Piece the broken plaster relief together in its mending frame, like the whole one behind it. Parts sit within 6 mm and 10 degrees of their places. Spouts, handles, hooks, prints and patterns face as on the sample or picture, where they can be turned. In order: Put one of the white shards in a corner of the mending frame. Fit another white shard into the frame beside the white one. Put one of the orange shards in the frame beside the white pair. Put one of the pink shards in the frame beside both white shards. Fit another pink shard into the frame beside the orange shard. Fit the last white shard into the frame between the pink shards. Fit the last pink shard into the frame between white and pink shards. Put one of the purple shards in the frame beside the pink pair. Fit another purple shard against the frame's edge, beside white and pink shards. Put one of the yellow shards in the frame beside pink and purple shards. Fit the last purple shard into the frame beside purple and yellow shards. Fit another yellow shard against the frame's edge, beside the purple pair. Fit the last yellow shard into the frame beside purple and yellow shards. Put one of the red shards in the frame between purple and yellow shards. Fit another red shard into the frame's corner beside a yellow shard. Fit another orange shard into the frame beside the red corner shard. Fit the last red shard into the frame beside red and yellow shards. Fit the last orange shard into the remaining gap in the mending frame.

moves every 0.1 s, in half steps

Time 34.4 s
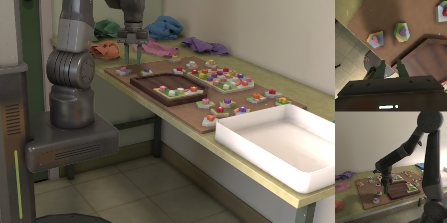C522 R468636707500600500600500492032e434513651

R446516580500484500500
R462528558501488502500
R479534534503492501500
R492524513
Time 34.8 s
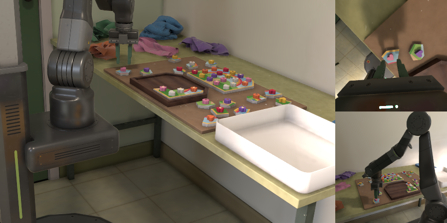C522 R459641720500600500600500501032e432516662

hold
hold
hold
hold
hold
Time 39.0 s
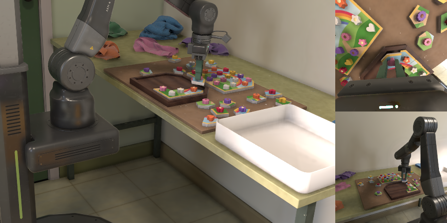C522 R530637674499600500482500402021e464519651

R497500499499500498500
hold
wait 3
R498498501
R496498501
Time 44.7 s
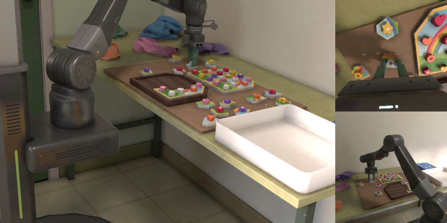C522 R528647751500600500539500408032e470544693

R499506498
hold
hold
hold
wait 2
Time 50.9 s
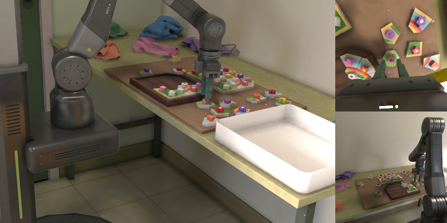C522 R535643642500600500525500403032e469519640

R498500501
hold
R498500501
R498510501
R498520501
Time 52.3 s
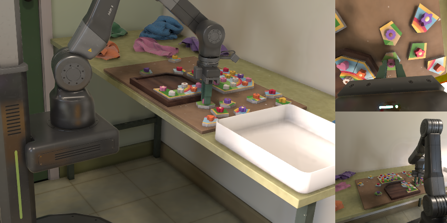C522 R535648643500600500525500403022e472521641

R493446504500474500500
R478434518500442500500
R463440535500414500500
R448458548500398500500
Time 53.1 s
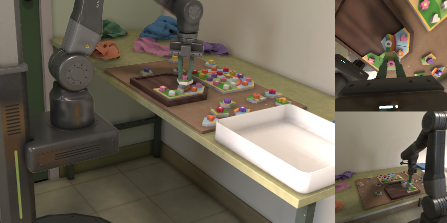C522 R516633661500600499600500498022e451513641

R437508560502396499500
R448516548502414499500
R464522533501436502500
R482516516501466502500
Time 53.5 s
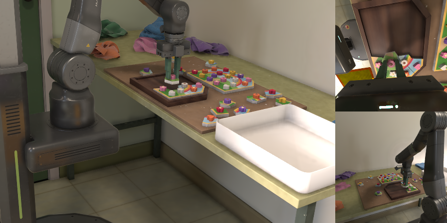C522 R507636670500600500586500550022e447513643

hold
hold
R500500500500500500500
R500502500
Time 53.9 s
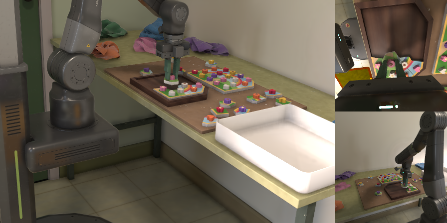C522 R506637671500600500584500554022e447513643

R499512498
R499520498
R499522498
R499520498
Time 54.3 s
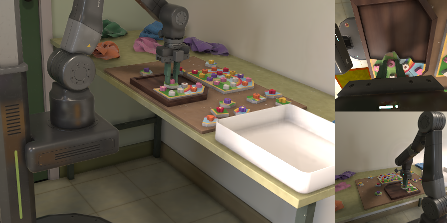C522 R506641671500600500584500554022e449514645

R501516496
R503512495
R501508497
R500504500499502498510
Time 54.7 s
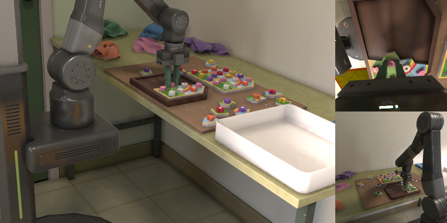C522 R507644670500600500584500554022e452515647

R500502500
R499500498500500500500
hold
hold
hold
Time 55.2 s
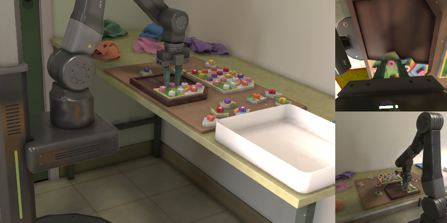C522 R507644670500600500584500554032e452515647

R501478497
R511458494
R538458479500498500500
R568472463500496500500
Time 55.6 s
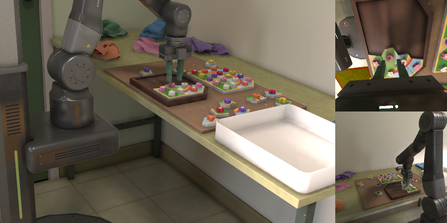C522 R510638668500600500584500554032e450514644

R592486453500494500500
R605496447500494500500
R608500444500494500500
R608500444500494500500
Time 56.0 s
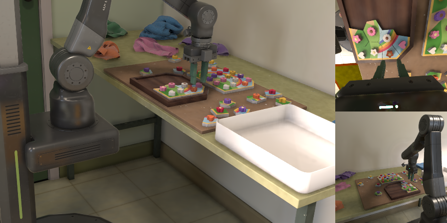C522 R529636659500600500582500557032e463518643

R604506445499494498500
R595514450499494498500
R568526463
R539534479499498498500
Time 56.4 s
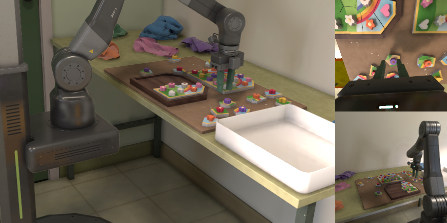C522 R552640647499600501579500561032e479524642

R515522493
R502506499
hold
hold
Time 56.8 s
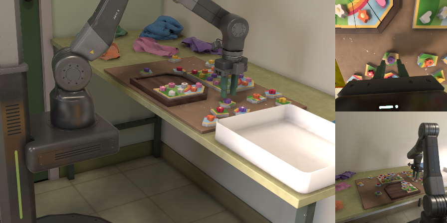C522 R554643646500600500579500561032e482526642

hold
hold
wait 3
R498510501
R498520501
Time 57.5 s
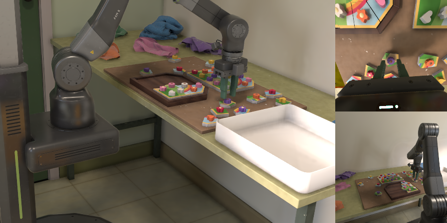C522 R554644646500600500579500561032e482527643

R498522501
R497516499500498500480
R497510499
R497506499
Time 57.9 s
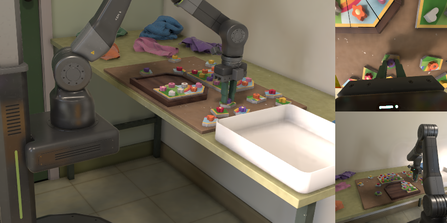C522 R554647646500600500578500562022e484528643

hold
hold
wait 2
R496478501500508500500
R492454502500522500500
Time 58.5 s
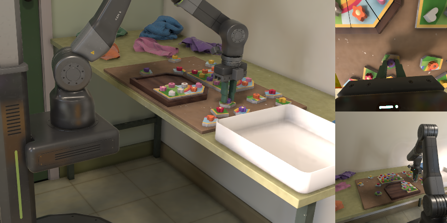C522 R554646646500600500580500560022e483527643

R479438507500552500500
R464440514500582500500
R448456521500596500500
R437472527500598500500
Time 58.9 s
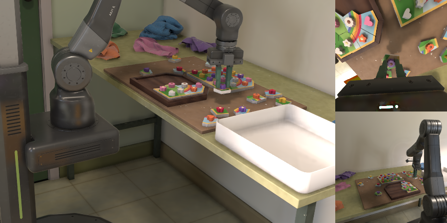C522 R547635649500600500599500511022e472521642

R430486529500598500500
R428494530500598500500
R430498529500600500500
R430500529501600502500
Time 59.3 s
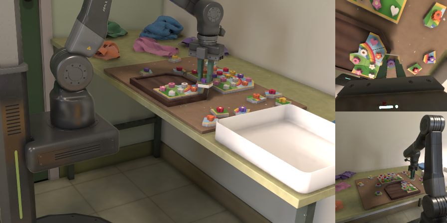C522 R532633655501600499581499442022e461517642

R430500529501600502500
R430498529500598500500
R428498530500598500500
R430500529502600499500
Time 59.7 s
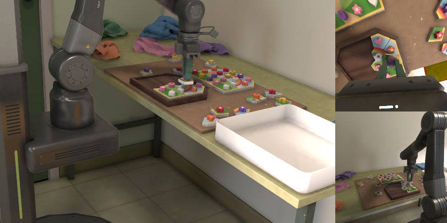C522 R517633662500600499521499402022e450513641

R430500529502600499500
R430500529502600499500
R430502529500600500500
R433506528501596502500
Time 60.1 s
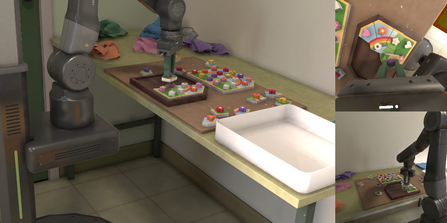C522 R502634668501600499450500414022e441511639

R446514522503580501500
R461520515502562499500
R480514509500536500500
R493504504
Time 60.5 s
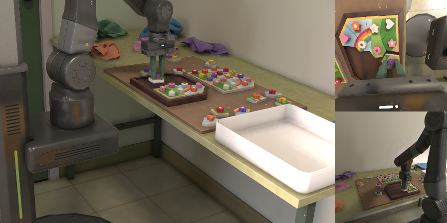C522 R493637672500600499416500445022e438511639

hold
R499500498
R499502498
R501512497500498500500
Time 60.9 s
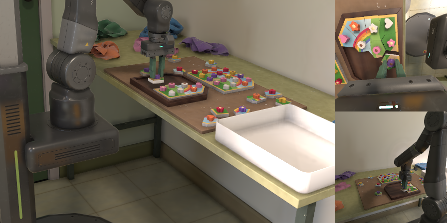C522 R493637672500600500416500445022e438511639

R501522497
R501524497
R499520498
R501514497
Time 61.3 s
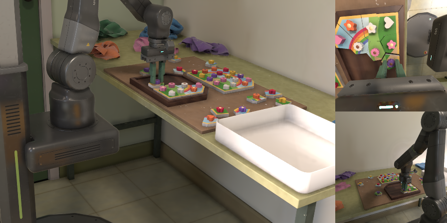C522 R493642671500600499417500445022e442512643

R501510496
R501508496
R499506498500500500510
hold
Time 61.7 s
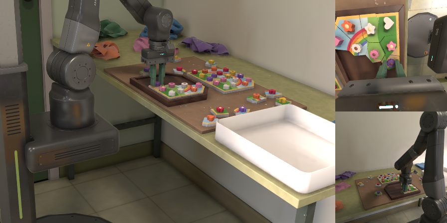C522 R493644671500600499417500445022e443512644

hold
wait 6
R499500498
hold
R501500497
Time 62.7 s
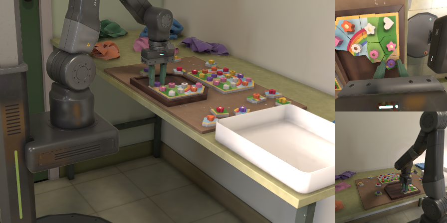C522 R493644671500600499417500445032e443512644

hold
R499500498
hold
R500496500
R503478497
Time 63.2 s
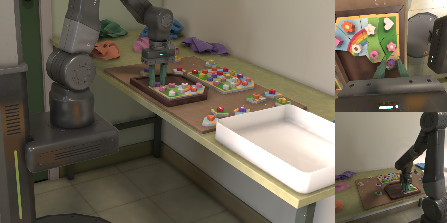C522 R494643670500600499417500445032e443512644

R512462492
R538462475502498499500
R569474459
R592488445
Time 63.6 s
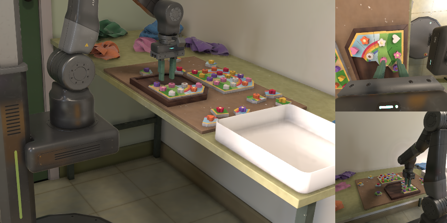C522 R504636664500600501417500444032e442512640

R604496439498498501500
R609500435
R609500435
R609500435
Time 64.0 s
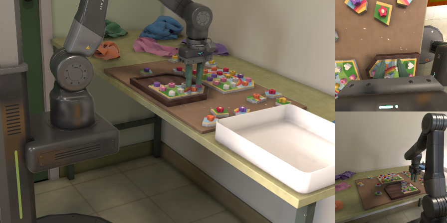C522 R528636651500600500418500443032e457515640

R609500435499498498500
R609502435
R607502436499498498500
R604506437
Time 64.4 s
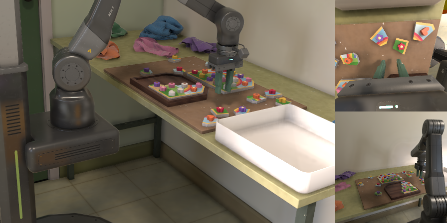C522 R551637637500600500418500442032e475522638

R595512442
R569526459
R541534476500498500500
R516524491
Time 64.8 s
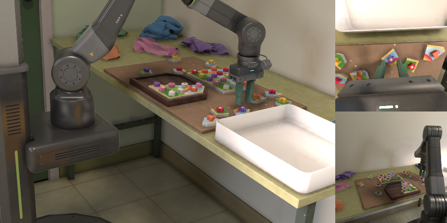C522 R565642629499600501419500442032e489530635

hold
hold
hold
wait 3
R497496503
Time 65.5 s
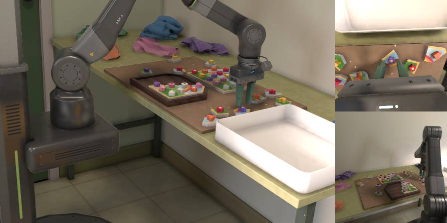C522 R565643629500600500419500441032e489531635

hold
hold
hold
R497510499
